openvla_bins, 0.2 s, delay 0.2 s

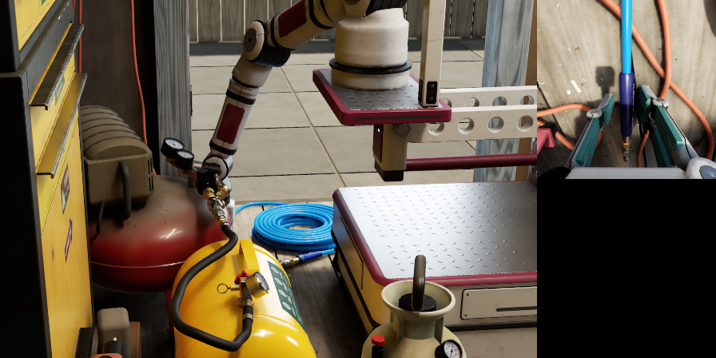R -130 198 2349, 0 94 33, 100 2 -5, 37. Camera 1015, 0 -94 -34

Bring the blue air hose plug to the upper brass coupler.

128 128 128 128 128 128 0
